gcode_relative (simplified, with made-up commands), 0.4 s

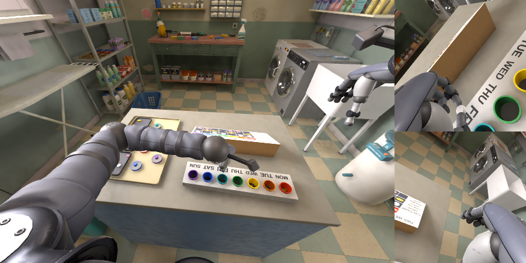R 568 -222 339, 0 0 -100, 100 0 0, 96, tips 15 -12 123, 21 106 124, 4 106 125, -13 107 122, -28 104 102. L 481 37 68, 0 0 -100, -99 17 0, 4, tips 18 -33 106, 19 -59 108, 6 -45 63, -10 -43 56, -22 -42 50. Base. Head 20 42. Camera 129 28 553, 70 25 -67, 34 -94 0

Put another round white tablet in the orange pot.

T2 G91 G1 X15.0 Y-90.8 Z1.0 A0.5 B-0.1 C2.2 S0.0
